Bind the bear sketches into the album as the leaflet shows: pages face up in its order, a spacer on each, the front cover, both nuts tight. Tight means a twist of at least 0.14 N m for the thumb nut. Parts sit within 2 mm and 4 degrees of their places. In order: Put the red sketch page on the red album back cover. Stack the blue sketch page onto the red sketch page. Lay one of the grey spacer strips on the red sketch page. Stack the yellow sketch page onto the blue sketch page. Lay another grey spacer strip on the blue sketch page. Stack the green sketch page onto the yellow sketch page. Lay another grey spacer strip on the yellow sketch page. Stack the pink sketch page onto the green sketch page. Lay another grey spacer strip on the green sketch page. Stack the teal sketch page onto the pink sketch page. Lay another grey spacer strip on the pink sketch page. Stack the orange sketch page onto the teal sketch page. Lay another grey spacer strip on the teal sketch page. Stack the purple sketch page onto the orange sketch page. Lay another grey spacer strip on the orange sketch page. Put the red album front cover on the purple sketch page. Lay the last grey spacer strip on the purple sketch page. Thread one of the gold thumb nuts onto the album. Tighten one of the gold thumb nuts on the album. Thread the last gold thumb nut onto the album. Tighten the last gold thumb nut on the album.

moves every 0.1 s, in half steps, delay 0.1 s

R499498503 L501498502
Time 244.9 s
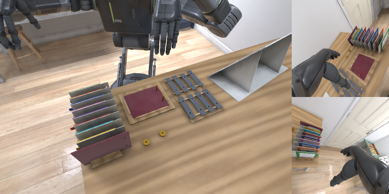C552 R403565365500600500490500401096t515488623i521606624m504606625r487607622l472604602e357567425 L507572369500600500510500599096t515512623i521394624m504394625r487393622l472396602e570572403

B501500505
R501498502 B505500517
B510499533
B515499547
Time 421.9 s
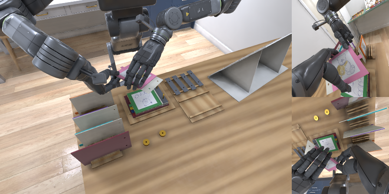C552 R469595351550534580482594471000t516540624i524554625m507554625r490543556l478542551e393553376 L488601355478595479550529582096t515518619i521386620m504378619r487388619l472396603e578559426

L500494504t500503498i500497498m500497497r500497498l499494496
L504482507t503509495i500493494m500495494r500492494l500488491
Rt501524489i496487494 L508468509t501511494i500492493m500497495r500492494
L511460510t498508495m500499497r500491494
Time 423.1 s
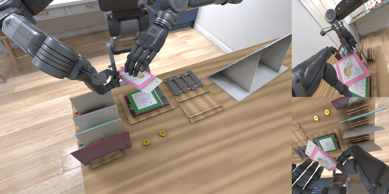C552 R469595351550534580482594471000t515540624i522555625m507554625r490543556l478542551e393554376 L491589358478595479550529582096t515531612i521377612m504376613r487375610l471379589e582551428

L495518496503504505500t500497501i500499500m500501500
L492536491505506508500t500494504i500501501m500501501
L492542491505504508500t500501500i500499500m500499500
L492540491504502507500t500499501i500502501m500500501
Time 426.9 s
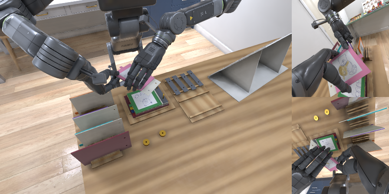C552 R469595351550534580482594471000t515540624i522555625m507553624r490543556l478542551e393554376 L488602355471595485551528581096t516520619i520388622m504387623r487395621l472398604e579558426

Lt499502498i500497498m500497498r500497499
L502494503t497502498i500496497m500496498r500497498l500497498
L506482506t498506496i500493494m500492494r500489493l500490493
L510468508t500510493i501484486m500491492r500487491l500485489
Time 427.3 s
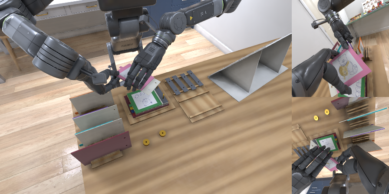C552 R469595351550534580482594471000t515540624i522555625m507553624r490543556l478542551e393554376 L488602355472595485551528581096t514523617i520387621m504383621r487391620l472396602e579558427

L510460508t501507496i501486489e511470503
L510458508t501502498i500495496r500492495
Rt499523489 L513460509m500500499l499496496
L511466507i500503502l499496496
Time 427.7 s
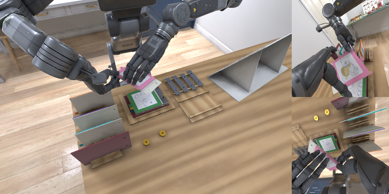C552 R469595351550534580482594471000t515540624i522555625m507553624r490543556l478542551e393554376 L490594356472595485551528581096t515531612i521374611m504375613r487377611l472383593e582552428

L506478506i500502501
hold
hold
L501498502
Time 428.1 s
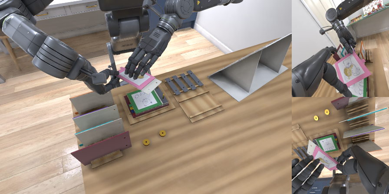C552 R469595351550534580482594471000t515540624i522555625m507553624r490543556l478542551e393554376 L491590357472595485551528581096t515531612i521376612m504376613r487375610l471380589e583550428

L501500502t500499502i500502502m500502502r500502501l500501501
L496516500498498504500t500499501i500501500m500501500
L489536497497496507500t500495503i500503502m500502501
L486542497497496507500t500500499i501500500m501500500
L488538496496496505500t500498501i500501501m500501501
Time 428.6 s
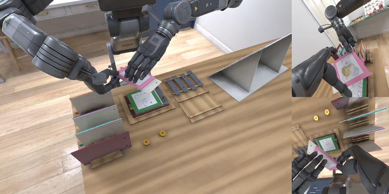C552 R469595351550534580482594471000t515540624i522555625m507553624r490543556l478542551e393554376 L489597356469593483548531582096t515528614i521379614m504377614r487377611l471382591e581557428

L489534497498498504500t500495503i500503502m500502501l500499499
L492528498t500493504i500504502
L494518499t500502498i500499499m500499500
Rt499523490i499487495 Lt500505497
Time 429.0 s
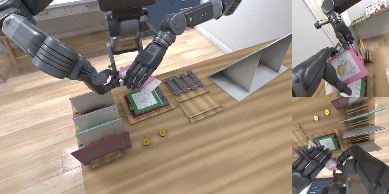C552 R469595351550534580482594471000t515540624i522555625m507553624r490543556l478542551e393554376 L487603355468593482547533582096t515524616i521381615m504379615r487377611l471381591e580562428

Li500497499m500499500
hold
Ri498491497 Lt500497502i500501501m500503502r500503502l501503503
Lt500490506i500507505m500508506r500508506l501508507
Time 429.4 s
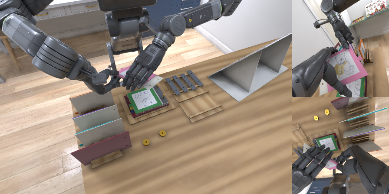C552 R469595351550534580482594471000t514539624i524553625m507554624r490543556l478542551e393554376 L487603355467593482547533582096t515528614i521378614m504378615r487378612l471382591e579562428

Lt500488507i500512508m500512508r500512508l500512509
Rt501524489m498490495 Li500512508m500512507r500512507l500510507
Lt500500501i500499499m500498498r500503502l500501500
Ri497490496m499491496 Lt499500499i500500498m500495496l500498499
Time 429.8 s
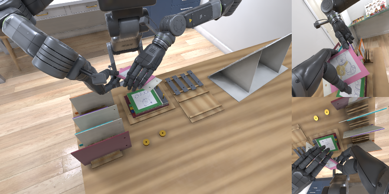C552 R469595351550534580482594471000t514540624i525554626m505554624r490543556l478542551e393554376 L487603355467593482547533582096t516522618i521385620m504390623r487390620l472392599e579562428

Rm500492497 Lt499499499
L500498504t500495501i500508504m500507504r500502501l500501501
Lt500490504i500509505r500504502l500501500
L500498504t500490504m500507504r500507502
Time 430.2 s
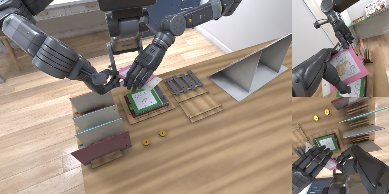C552 R469595351550534580482594471000t514540624i524554626m505554625r490543556l478542551e393554376 L487603355467593482547533582096t515519619i521388621m504391623r487390620l472391598e580562428

Rt501523490i497489495m500492496 Lt500490503i500507503l500501501
Lt500490503r501500500
Li500508503m500501500r501503501
Lt499494502m500494499r500501500
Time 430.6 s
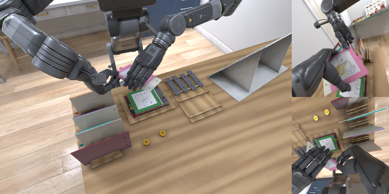C552 R469595351550534580482594471000t514540624i523554625m505554625r490543556l478542551e393554376 L487603355467593482547533582096t515516621i521387620m504393624r488391620l472391599e580562428

Lt500496501i500506503
Lm500494499
Ri498488495 Lt500496501i500508503
Lm500498500
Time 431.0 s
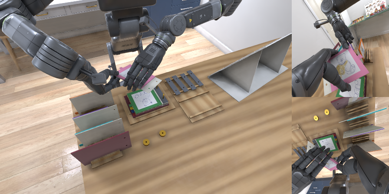C552 R469595351550534580482594471000t514540624i523555626m505554625r490543556l478542551e393554376 L487603355467593482547533582096t515516621i521386620m504386623r487390620l472391599e580562428

Lm500498500
Li500504502
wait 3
Rt500512496i499494498m500496498
Rt501500500i500499500m500499500
Rt500499500i500501500m500501500 L501498502
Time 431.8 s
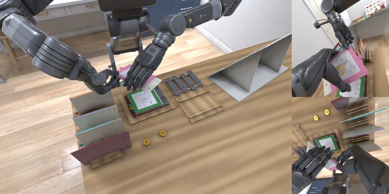C552 R469595351550534580482594471001t515539624i524555626m506554625r490543556l478542551e393554376 L487603355467593482547533582096t515517620i521386620m504385623r487391620l472391599e580562428

R499496498t500499500i500502500m500502500
R485488476496498500500t500499500i500502500m500503500
R471480454489494502500t500498500i500502500m500503500
R468480442473484503500i500502500 L502502503503494498500m500498500
